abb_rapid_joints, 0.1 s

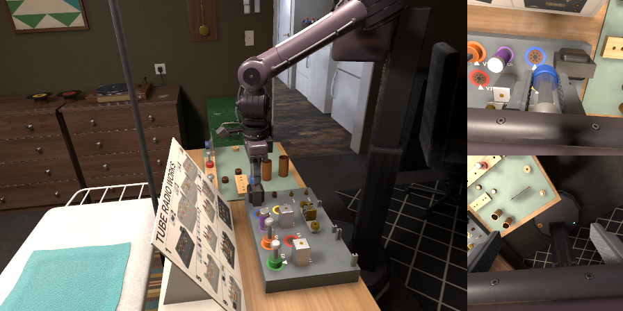R joints 149 -11 -117 71 -77 67 165, 435 88 574, 0 0 -100, 0 -100 0, 110. L joints 69 104 -99 95 -60 2 109, 263 592 166, 0 0 -100, 47 -88 0, 30. Torso joints 935. Base. Camera 41 1250 595, 35 -81 -46, -93 -38 -5
T_ROB_R: MoveAbsJ [148.8,-11.2,-117.3,70.6,-77.3,66.9,164.5], vmax, fine, tool0;
T_ROB_R: g_MoveTo 110.0;
T_ROB_L: MoveAbsJ [69.3,104.0,-99.2,94.8,-60.1,2.4,109.3], vmax, fine, tool0;
T_ROB_L: g_MoveTo 30.2;
Set_torso [934.9];
Set_base [0.0,0.0,0.0];

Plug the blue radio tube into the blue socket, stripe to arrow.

T_ROB_R: MoveAbsJ [148.7,-11.4,-117.6,70.3,-77.2,67.0,164.4], vmax, fine, tool0;
T_ROB_L: MoveAbsJ [66.9,102.9,-103.2,92.0,-54.1,3.7,107.9], vmax, fine, tool0;
T_ROB_L: g_MoveTo 0.0;
Set_base [0.1,0.2,0.0];
